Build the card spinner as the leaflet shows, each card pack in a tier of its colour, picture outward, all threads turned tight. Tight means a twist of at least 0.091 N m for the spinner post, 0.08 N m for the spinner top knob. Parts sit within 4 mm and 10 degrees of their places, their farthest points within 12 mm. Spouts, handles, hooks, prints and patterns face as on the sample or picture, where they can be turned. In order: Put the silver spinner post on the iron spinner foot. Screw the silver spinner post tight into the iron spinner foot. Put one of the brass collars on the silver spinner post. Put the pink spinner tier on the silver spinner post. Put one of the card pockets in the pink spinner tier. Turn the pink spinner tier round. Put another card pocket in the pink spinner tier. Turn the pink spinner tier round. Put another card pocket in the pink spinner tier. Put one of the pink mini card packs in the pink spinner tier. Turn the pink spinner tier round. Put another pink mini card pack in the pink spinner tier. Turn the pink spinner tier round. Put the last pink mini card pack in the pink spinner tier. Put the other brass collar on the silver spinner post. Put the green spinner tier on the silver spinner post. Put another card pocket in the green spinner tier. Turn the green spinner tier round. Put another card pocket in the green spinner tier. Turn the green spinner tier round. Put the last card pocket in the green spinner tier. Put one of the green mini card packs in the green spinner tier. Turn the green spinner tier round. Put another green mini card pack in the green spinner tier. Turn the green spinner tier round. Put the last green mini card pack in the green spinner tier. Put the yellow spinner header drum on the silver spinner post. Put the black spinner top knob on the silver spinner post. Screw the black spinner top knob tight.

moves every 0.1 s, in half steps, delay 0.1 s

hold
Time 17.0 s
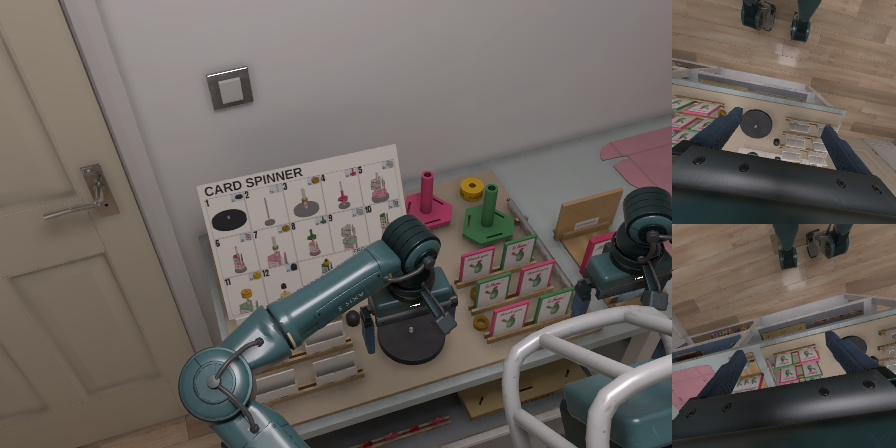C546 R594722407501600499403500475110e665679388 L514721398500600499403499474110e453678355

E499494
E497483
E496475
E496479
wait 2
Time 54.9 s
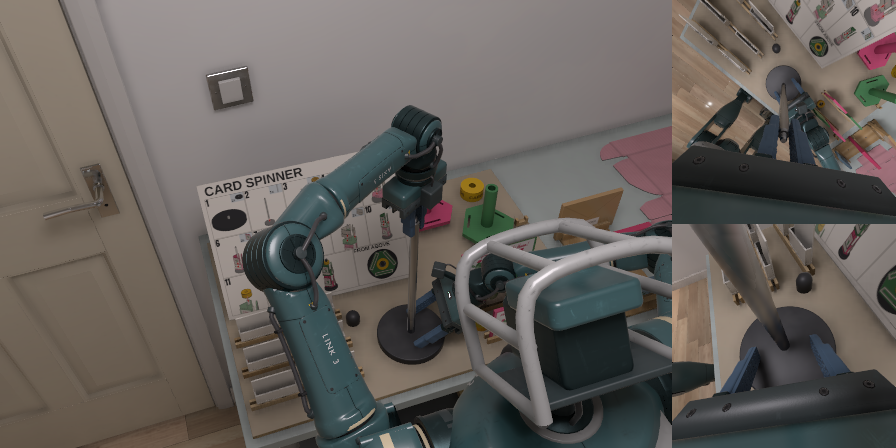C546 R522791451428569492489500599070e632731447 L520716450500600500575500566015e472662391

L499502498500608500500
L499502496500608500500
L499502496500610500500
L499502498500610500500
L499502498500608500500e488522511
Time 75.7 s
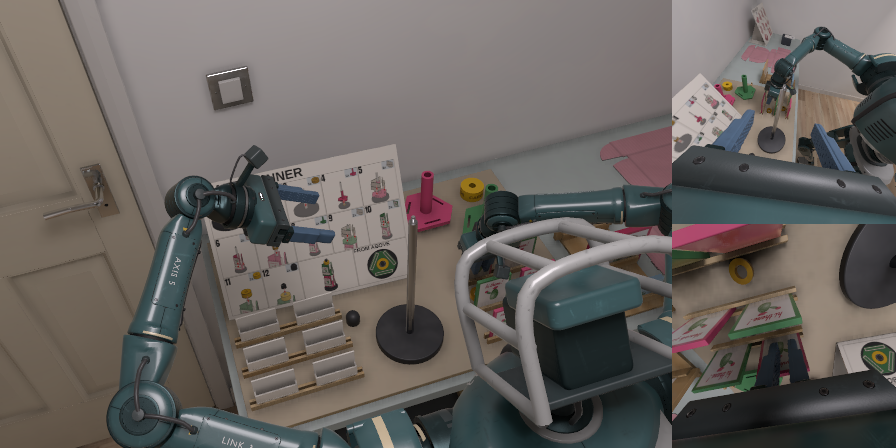C546 R558779477494598519404500472008e633708448 L483693439584549525529500404080e425697357

R495554509
R498536508
R499516504 L500500500
R500506500
hold
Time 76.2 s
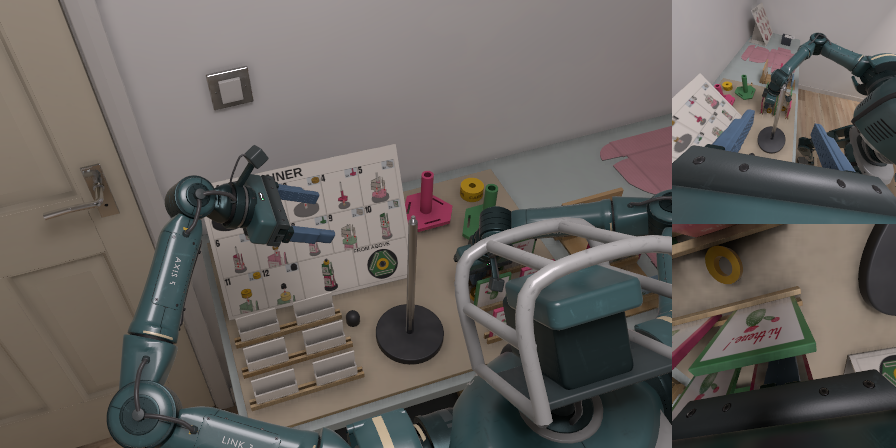C546 R558789479494598520404500472000e630715449 L483693439584549525529500404080e425697357

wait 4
R500506500
R500514500
R501520498
R501518498
R500514500
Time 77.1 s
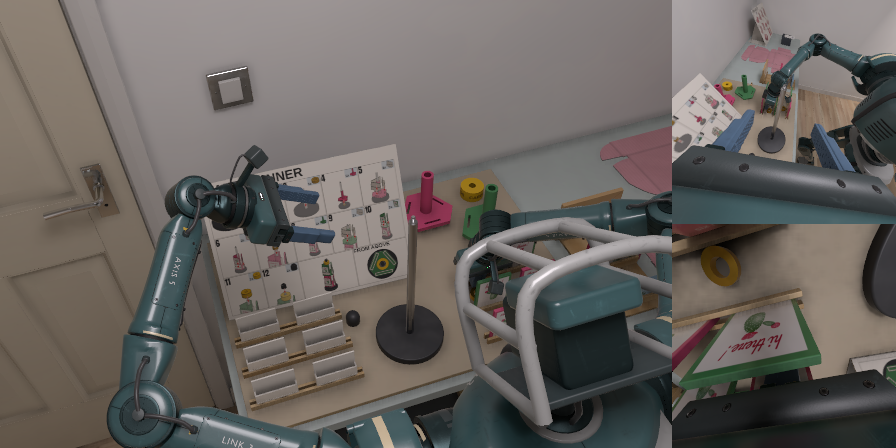C546 R558792479494598520404500472000e630716449 L483693439584549525528500404080e425697357

R500510500
R500510500
hold
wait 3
R496508499
R492504498
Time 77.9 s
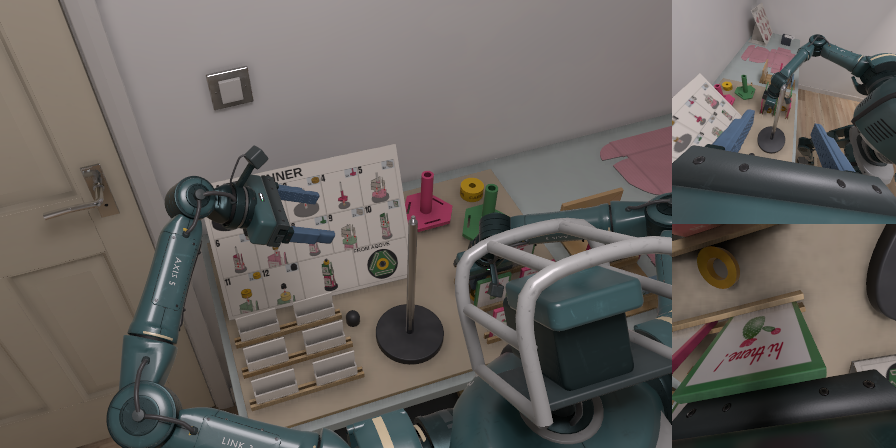C546 R558793479494598520404500472000e630717449 L483693439584549525528500404080e425697357

R483504495
R475504493
R474504490
R474504490
R473504492
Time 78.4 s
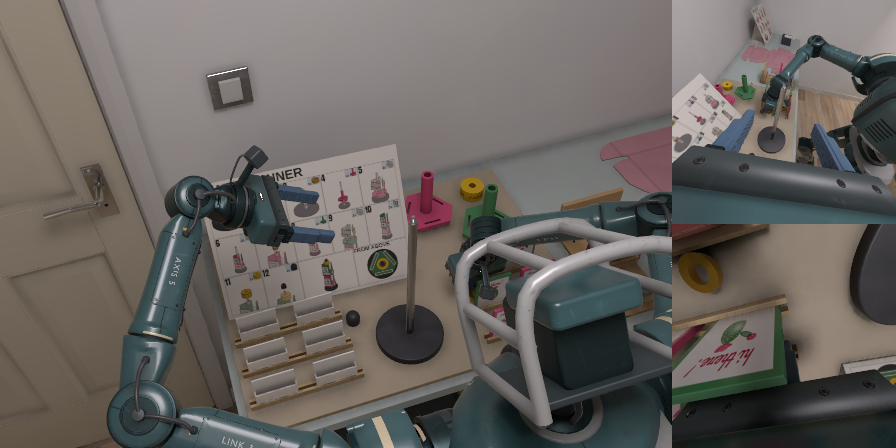C546 R553793478494598520404500472000e626717450 L483693439584549525529500404080e425697357

R472504490
R472504490
R471502491
R477500493
R483500495
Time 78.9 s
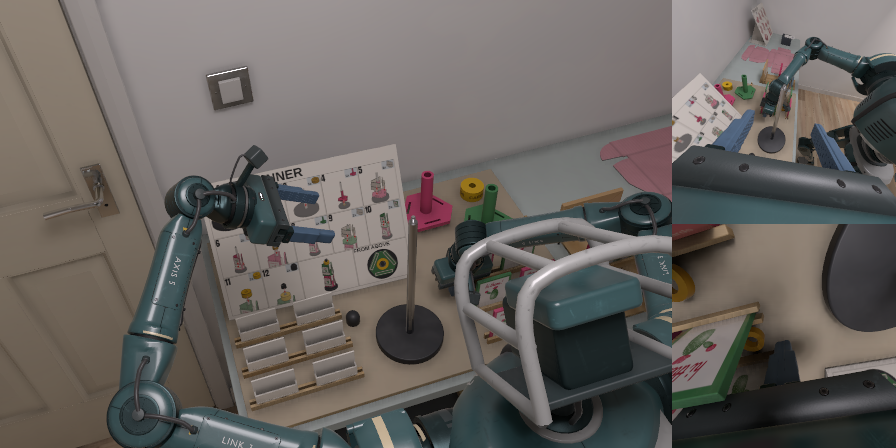C546 R546794475494598520404500472000e619718451 L483693439584549525529500404080e425697357

R488500497
hold
hold
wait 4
R500490500
R502482501498498499500
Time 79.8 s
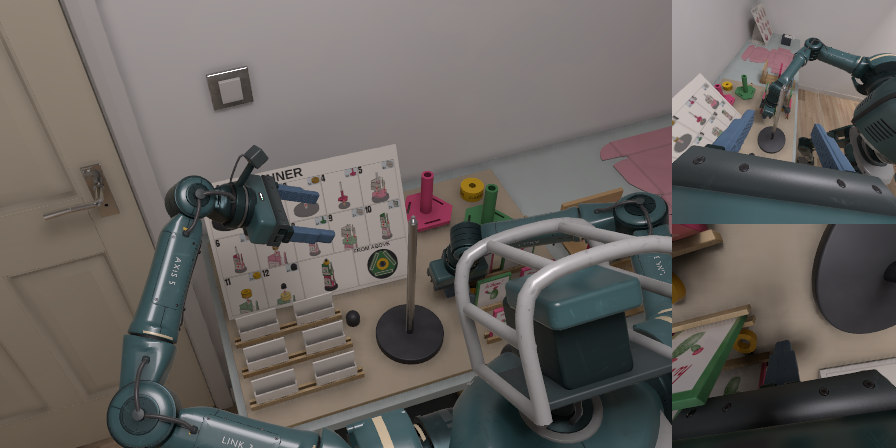C546 R544794475494598520404500472000e617718451 L483693439584549525528500404080e425697357

R507484498494492498500
R512492493489488495500
R515498490487484494500
R515502490485484494540
R515502492485484494540
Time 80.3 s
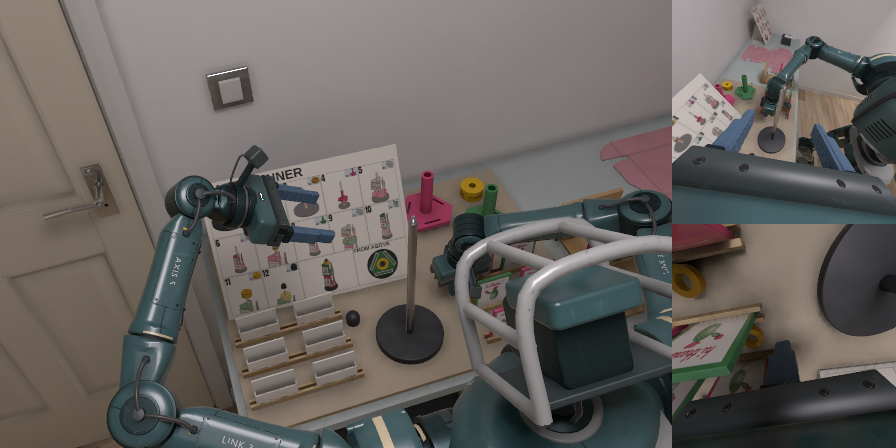C546 R546791473496599513407500464000e619716451 L483693439584549525529500404080e425697357

R513502491485484494540
R512502493489488495540
R510502495493492496540
R505500497496496499540
R501500498498498499540
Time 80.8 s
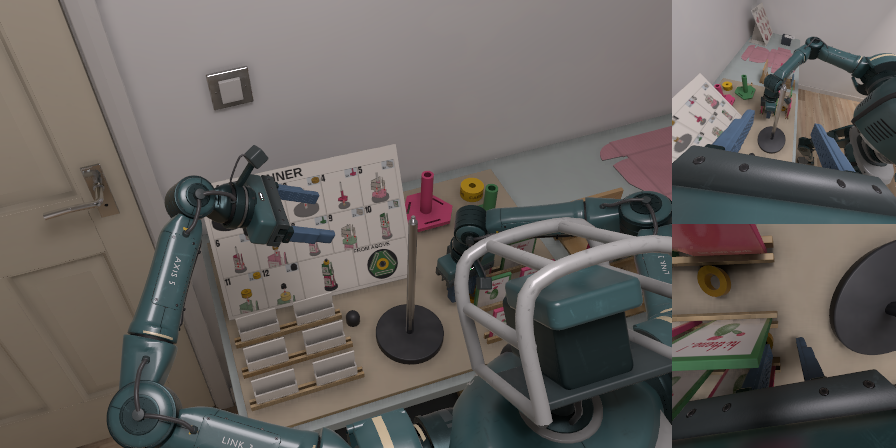C546 R549791471500600501412500453039e619717451 L483693439584549525529500404080e425697357

R500500500500500500540
R500500500500500500540
R500500500500500500540
Re500492500
hold
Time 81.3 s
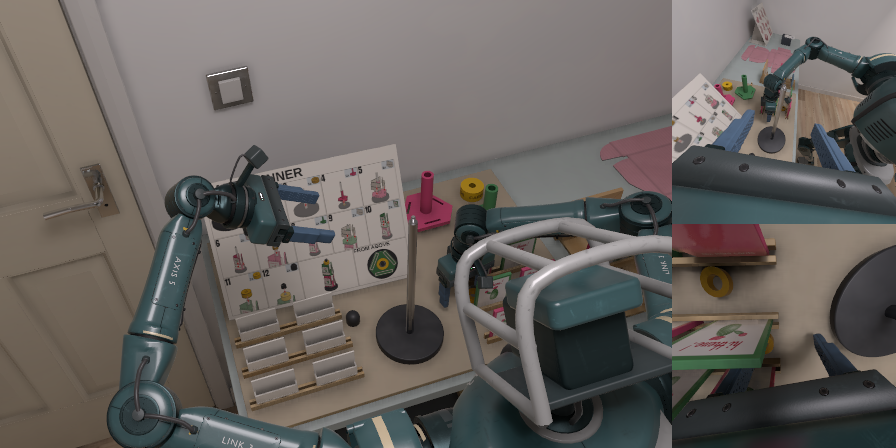C546 R550791471500600500412500452084e619717451 L483693439584549525529500404080e425697357

hold
hold
hold
R500506500
R500512500
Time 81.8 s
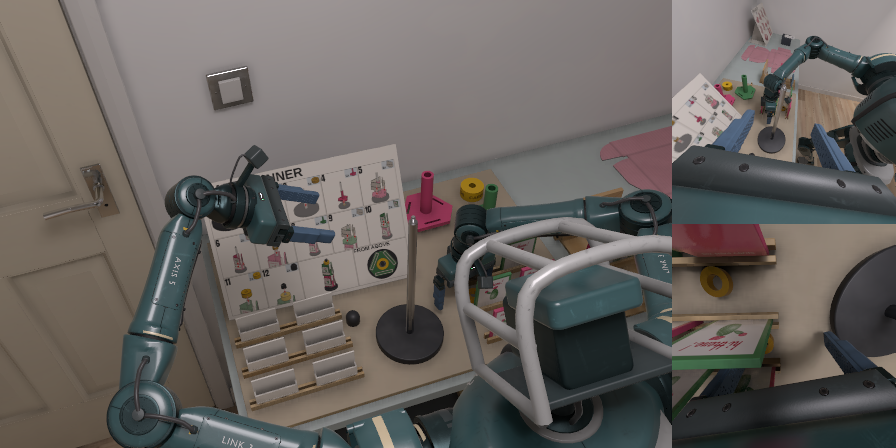C546 R550791471500600500412500452106e619716451 L483693439584549525528500404080e425697357

R500516500
R500516500
R500516500
R498514499
R498508499
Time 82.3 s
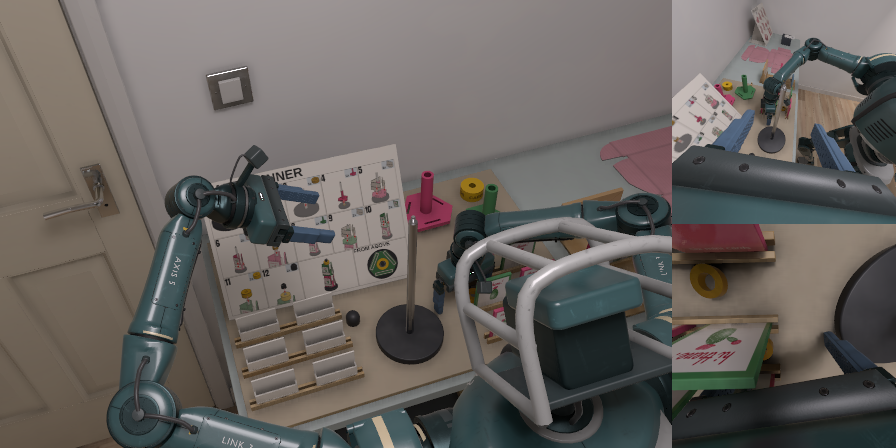C546 R550795471500600500412500452106e618718451 L483693439584549525529500404080e425697357

hold
hold
R500500500
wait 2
R500500500500500500460
R500500500500500500460
R500500500500500500460
R500500500500500500460
